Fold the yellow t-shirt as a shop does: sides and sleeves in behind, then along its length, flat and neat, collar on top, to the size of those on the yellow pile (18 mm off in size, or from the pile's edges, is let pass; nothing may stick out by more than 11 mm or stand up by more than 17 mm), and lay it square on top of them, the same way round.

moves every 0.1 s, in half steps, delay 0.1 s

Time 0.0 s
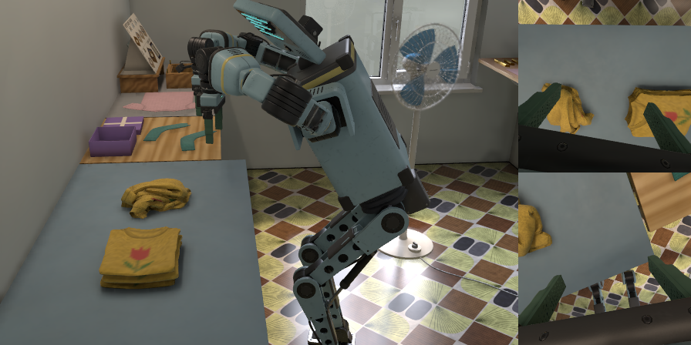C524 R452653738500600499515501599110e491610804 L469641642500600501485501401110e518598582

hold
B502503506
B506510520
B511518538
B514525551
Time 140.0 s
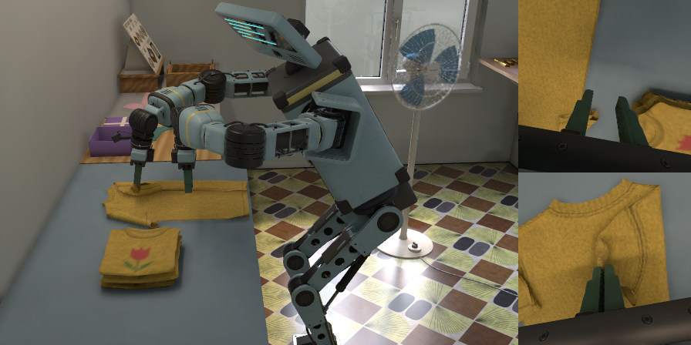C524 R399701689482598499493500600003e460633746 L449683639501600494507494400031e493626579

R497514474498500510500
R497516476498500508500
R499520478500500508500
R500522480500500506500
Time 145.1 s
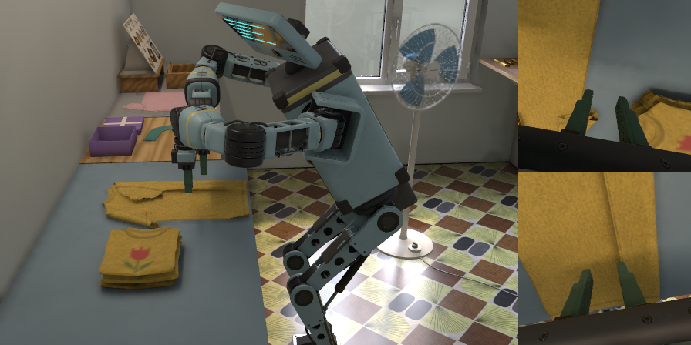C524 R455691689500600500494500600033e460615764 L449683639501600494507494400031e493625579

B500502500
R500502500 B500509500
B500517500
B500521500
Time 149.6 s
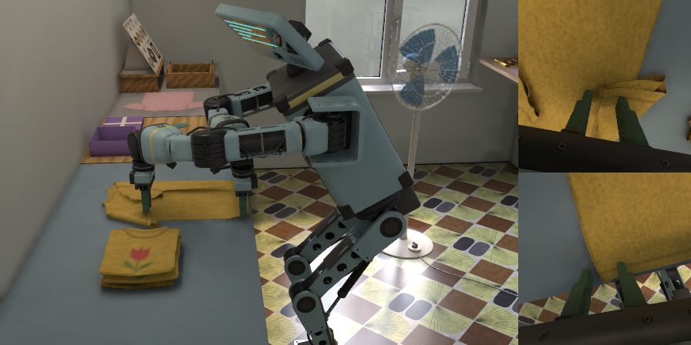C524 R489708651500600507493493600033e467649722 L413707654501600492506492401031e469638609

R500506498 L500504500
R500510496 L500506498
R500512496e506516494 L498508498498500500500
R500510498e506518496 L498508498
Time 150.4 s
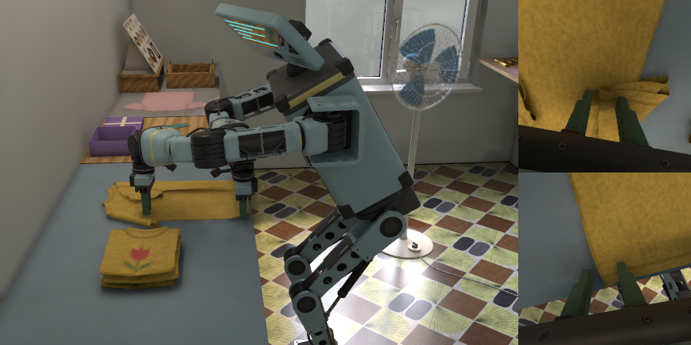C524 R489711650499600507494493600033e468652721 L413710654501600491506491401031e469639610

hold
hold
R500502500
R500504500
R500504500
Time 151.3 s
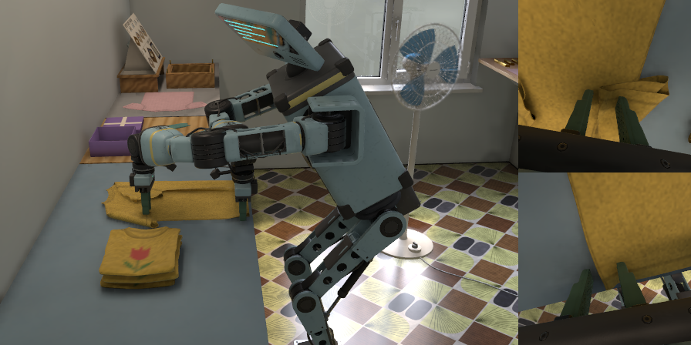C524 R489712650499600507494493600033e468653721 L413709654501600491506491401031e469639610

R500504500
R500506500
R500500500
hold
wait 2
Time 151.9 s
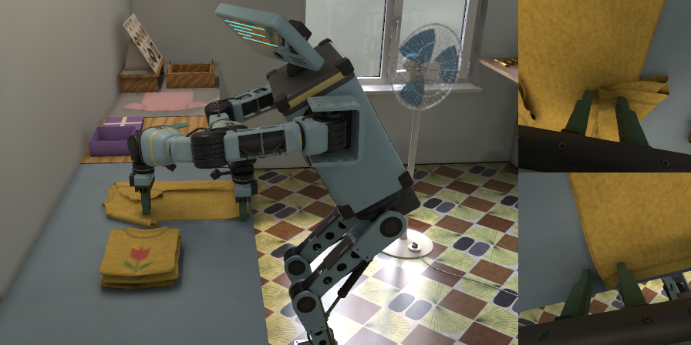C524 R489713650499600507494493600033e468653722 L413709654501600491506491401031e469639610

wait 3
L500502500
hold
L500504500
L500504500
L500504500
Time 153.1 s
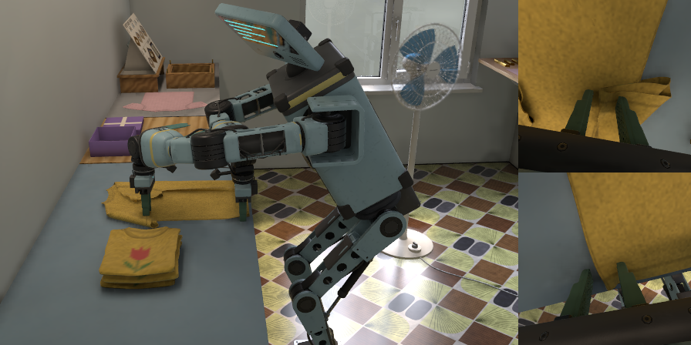C524 R489713650499600507494493600033e469653721 L413711654501600491506491401031e469640610

hold
L500504500
hold
L500502500500500500497
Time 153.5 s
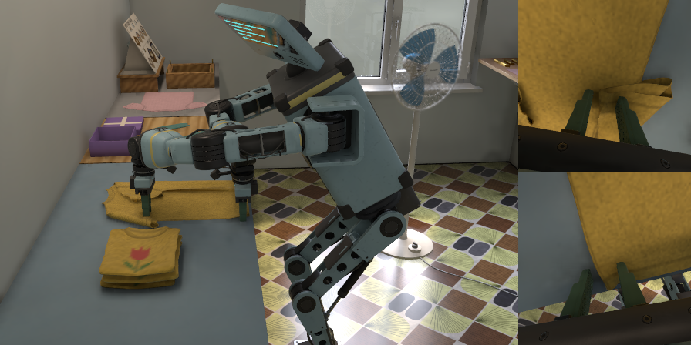C524 R489712650499600507494493600033e468653721 L413711654501600491506491401031e469640610

hold
hold
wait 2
L500500500500500500496
hold
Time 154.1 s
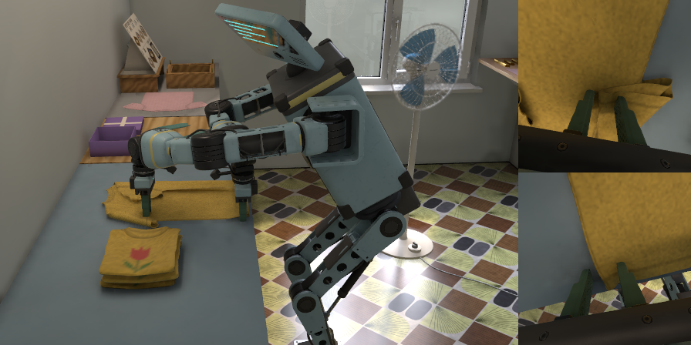C524 R489712650499600507494493600033e468653721 L413712654501600491506491401028e469640610

hold
hold
L500500500500500500494
hold
hold
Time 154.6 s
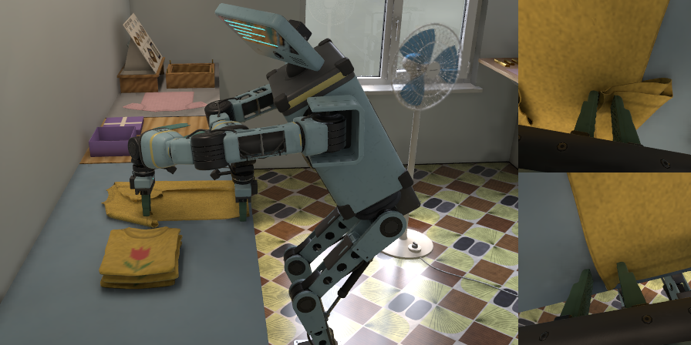C524 R489712650499600507494493600033e468653721 L413712654501600491506491401018e469640610

hold
L500502502500500500495
hold
hold
hold
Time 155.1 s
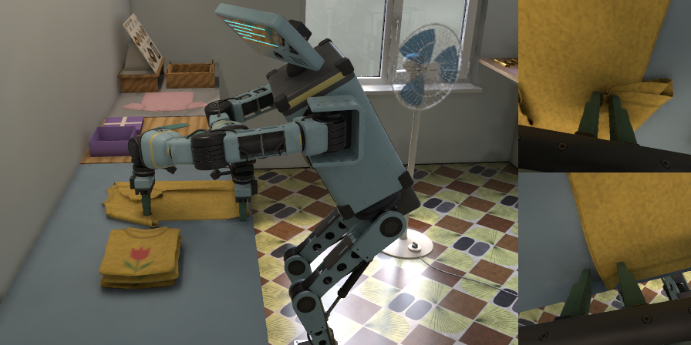C524 R489712650499600507494493600033e468653721 L413712654501600491506491401013e469640610

L500500500500500500496
hold
hold
hold
L500500500500500500497
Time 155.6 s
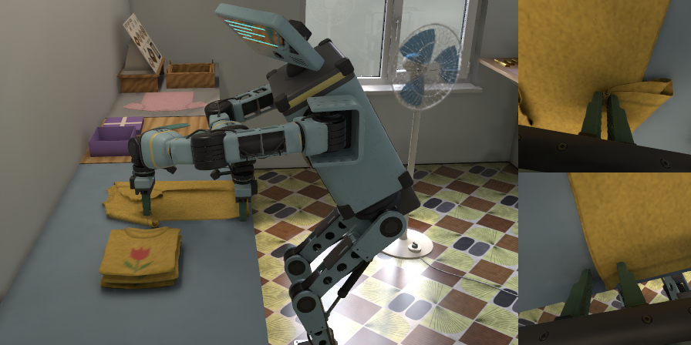C524 R489712650499600507494493600033e468653721 L413712654501600491506491401008e469640610

hold
hold
L500500502
hold
hold
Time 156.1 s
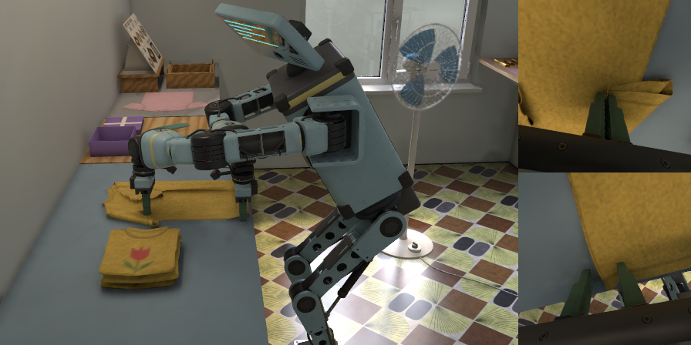C524 R489713650499600507494493600033e468653721 L413712654501600491506491401003e469640610

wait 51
R500502500498500500500
R500504500496500500500
R500506500496500500500
R500506500496500500497
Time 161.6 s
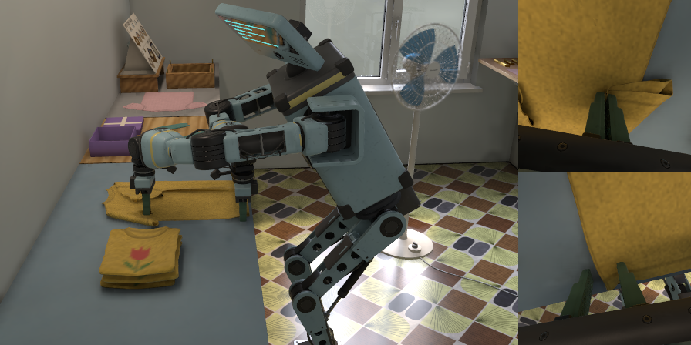C524 R489713650499600505494495600033e468653722 L413712655501600491506491401003e469640610

hold
R500504502500500498495
hold
R500504502500500500496
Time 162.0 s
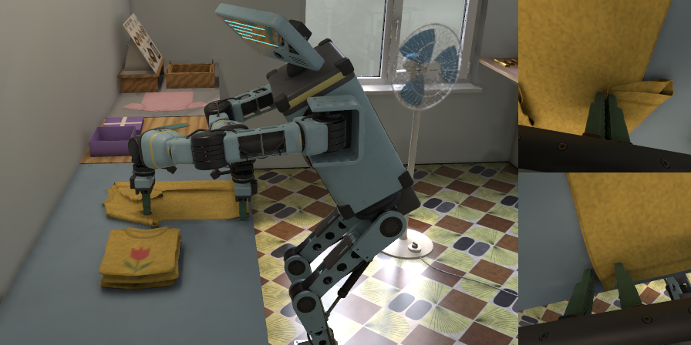C524 R489713650500600504494496600027e468654723 L413712655501600491506491401003e469640610

hold
R500506502500500500496
R500504504
R500504504500500500497
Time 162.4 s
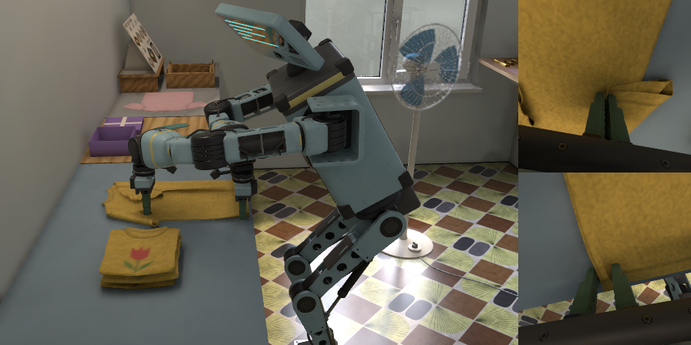C524 R489713651500600504494496600019e468654723 L413712655501600491506491401003e469640610

R500506504
R500506504500500500496
R500504504
R500504502500500500497
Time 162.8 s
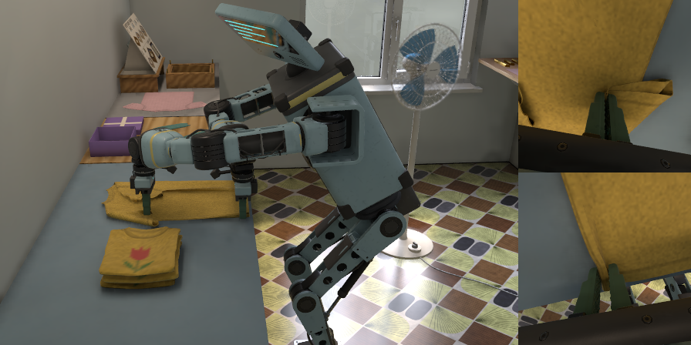C524 R489713651500600504494496600013e467654724 L413712655501600491506491401003e469640610

R500504504
R500506504500500500497
R500506504
R500504504500500500497
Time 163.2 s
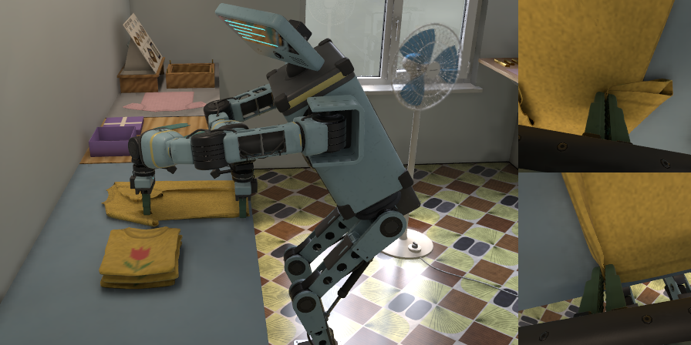C524 R489713652499600504494496600005e467654724 L413712655501600491506491401003e469640610

hold
R500504504
R500506504
R500506504
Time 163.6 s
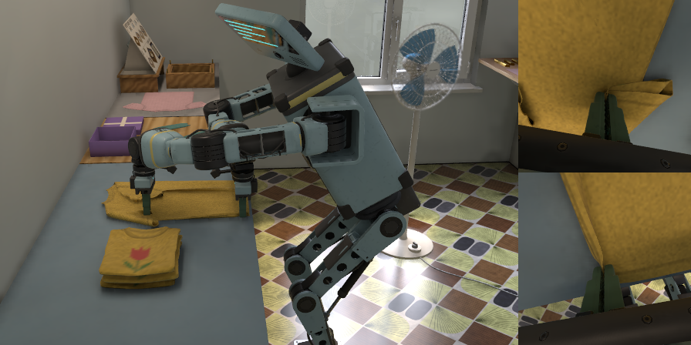C524 R489713652499600504494496600002e467654725 L413712655501600491506491401003e469640610

R500504504
hold
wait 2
L498498500502498500500
R500500504 L496494500502496500500
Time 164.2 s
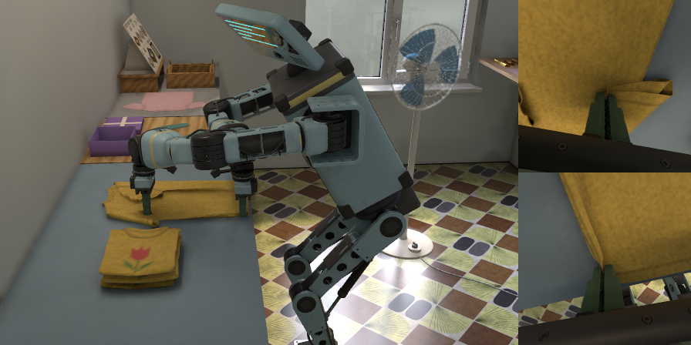C524 R489712652499600504494496600002e467654725 L413712655501600491506491401003e469640610

R500496506498500500500 L494488500502494500500
R500492508 L490482500504492502500
R500486510496500498500 L486476502504488504500
R500484512494500498500 L484474502504486504500
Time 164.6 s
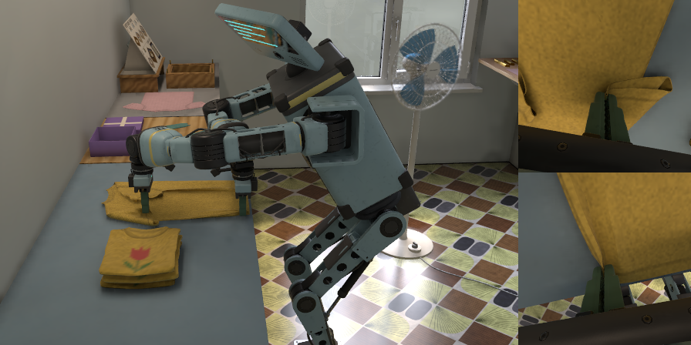C524 R489712654499600503494497600002e466653727 L411709655501600493511493401003e469639610

R498484514 L484474506504488504500
R498484514496500500500 L482476508506488504500
R500484514494498500500 L482476510506486504500
R500484516494498500500 L484476510504486504500
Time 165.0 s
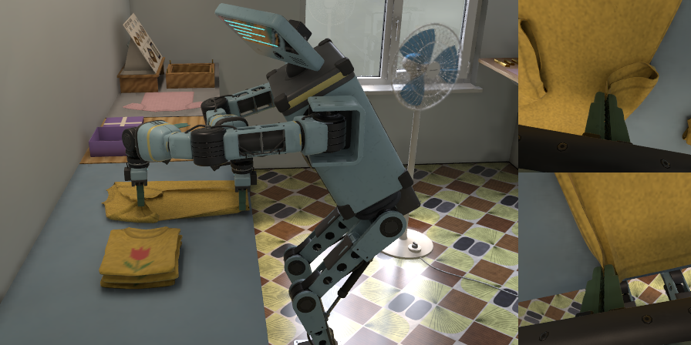C524 R488708656500600499494501600002e464653731 L408704656498600496521497402003e468637611

R500484518494500498500 L484476512504486506500
R498484520494500498500 L484476516504486506500
R498486520494500498500 L485480520504484506500
R500486518494500500500 L487482522502482508500
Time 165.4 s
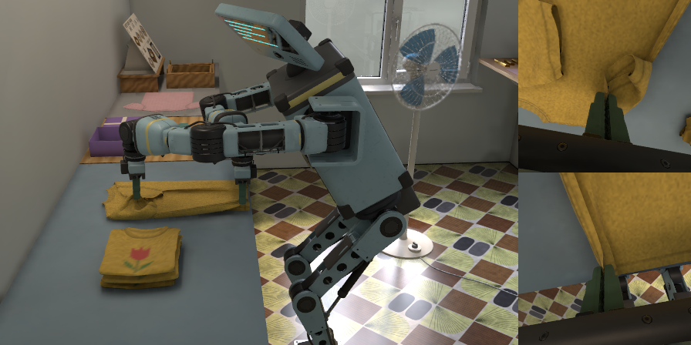C524 R488704660500600494494506600002e462652737 L404698659495600499531501405003e468635613

R500486516494500500500 L489484524502484508500
R500488516494500500500 L491486526502486506500
R498490516496500498500 L491488528500486506500
R498490514496500498500 L491490528500486506500
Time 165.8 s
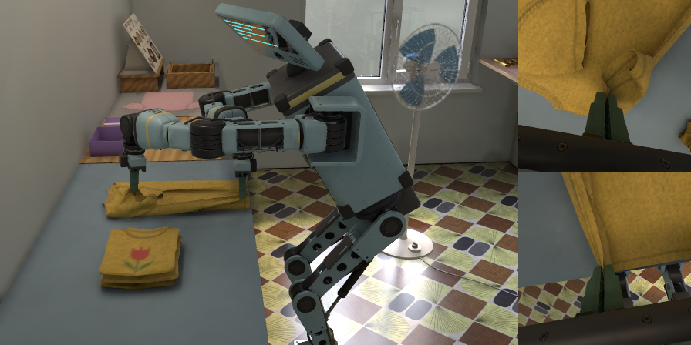C524 R488702664500599490494510599002e461652743 L402695663491600500541504409003e467634616

R498492514494500500500 L493492528502486506500
R500494514494500500500 L493494530502486506500
R500496516494500498500 L495496530500486506500
R500500516 L497500530500488508500
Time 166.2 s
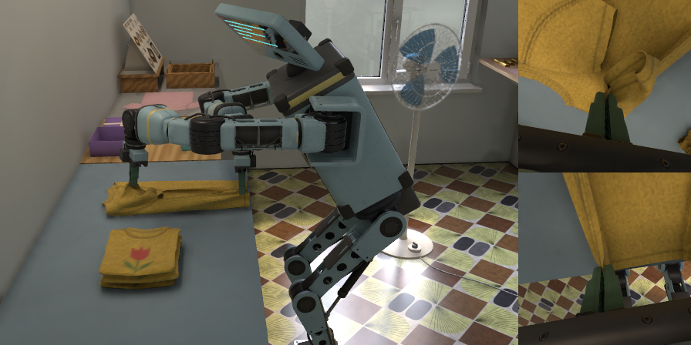C524 R488700667501599486494514599002e460652748 L400693670486599500552507415003e466633621

R498502516496500500500 L497504530502490508500
R500504514494500500500 L497506530502490506500
R500506516494500500500 L497510528502490506500
R500506516494500498500e501500524 L497512530502490506500
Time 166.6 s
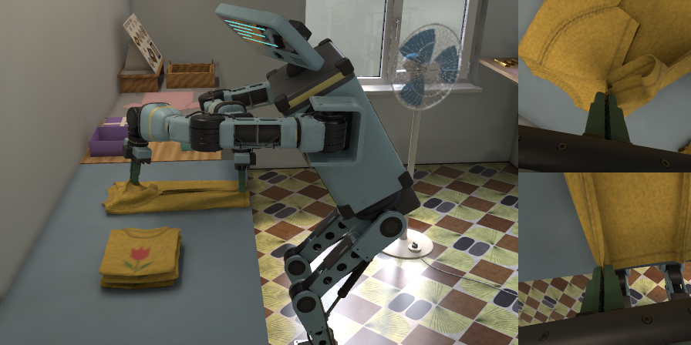C524 R488700671501598482494518598002e460653753 L399694677481598499558510420003e466633626

R498506514494500498500 L497512528502492506500
R498506514 L497512526502492506500
R498508514496500500500 L499514528502492506500
R500508514494500500500 L499516528502490506500
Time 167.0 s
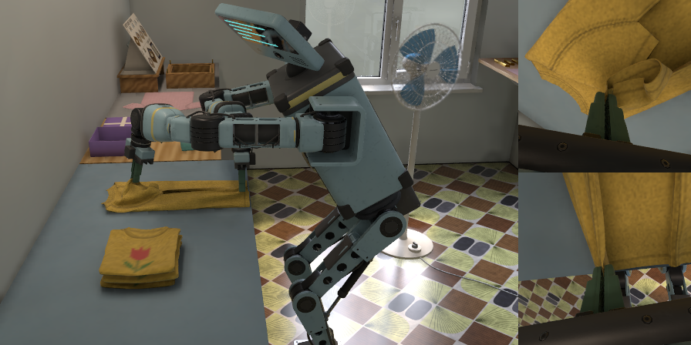C524 R487701674502598478494522597002e460654759 L398696683477597499563514424003e466635630

R500510514494498500500 L499516526502492506500
R500510514494498500500 L497516526502492506500
R500510514494500498500 L497516526502494506500
R498512516494500498500 L499518526502494504500
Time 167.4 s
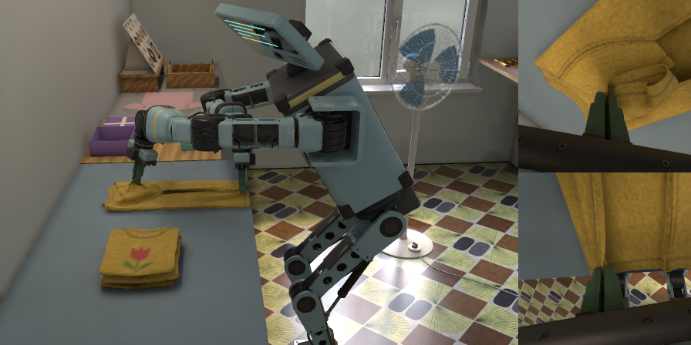C524 R487703677502597475493525596002e461656765 L398699688474596499567517428003e466637635

R498512516494500500500 L499518524502494504500
R500514516496500500500 L499520524502494504500
R500514514496500498500 L499520522500494504500
R500516514494500498500 L499520522500496504500
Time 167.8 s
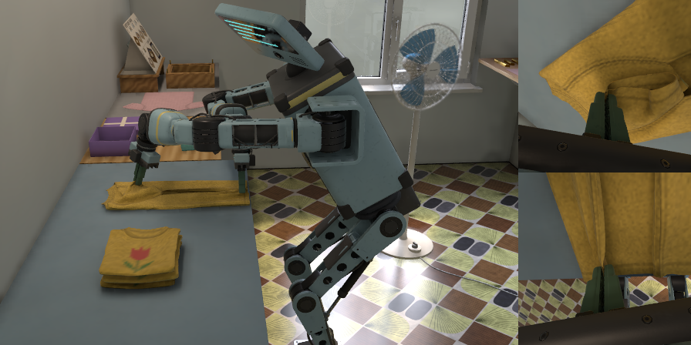C524 R487706680502596470493530595002e463659771 L398703694471596499570520431003e466639640

R498516514494500500500 L498518520500498504500
R498514512496500500500 L500518518500500504500
R500510508498500500500 L500512510
R500508504498500500500 L500506506
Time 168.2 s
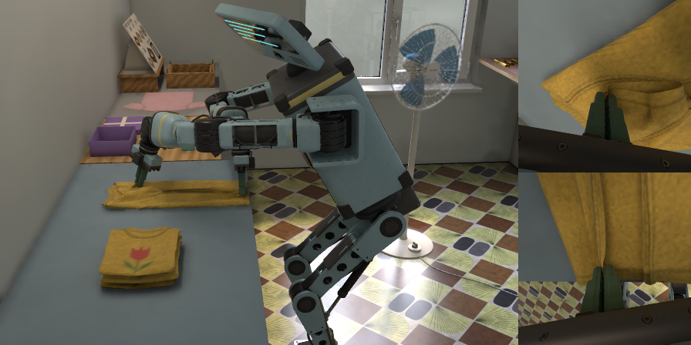C524 R487709683503594467494533594002e465661777 L398708698468595498571522433003e467642645

L498502502
hold
hold
L500500500
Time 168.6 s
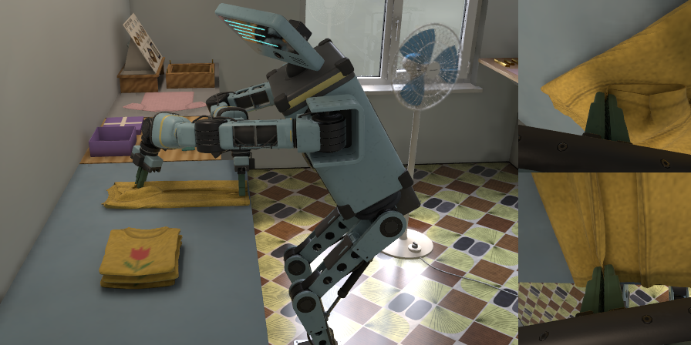C524 R487710684503594466494534594002e465662778 L397709699468595498571523433003e467642646

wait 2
L502500502
R500500498 L504500506
L504500506500498500500
R500498498 L504500506
R500498498 L504502506
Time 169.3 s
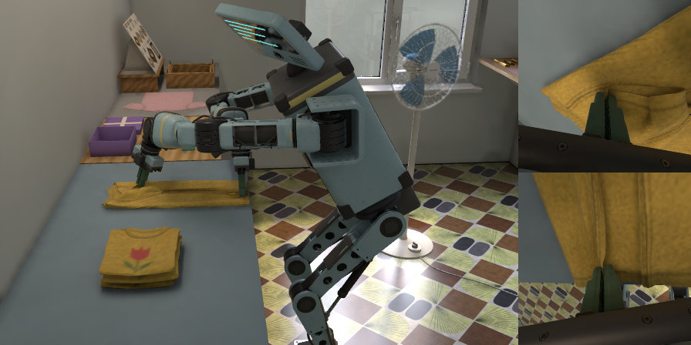C524 R487710684503594466494534594002e465662777 L398709700468595498571523434003e467642646

R500500496 L504502506
L504500506
R500500498 L504500506502500502500
L504500504
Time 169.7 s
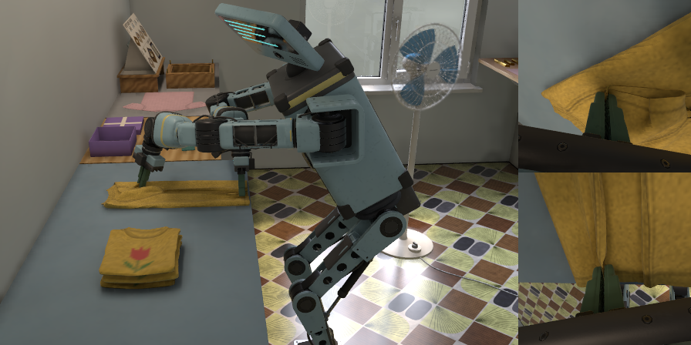C524 R487710683503594466494534594002e465662777 L399709701468595498571523434003e467642647

L502500500500500500500
L500500500
hold
hold
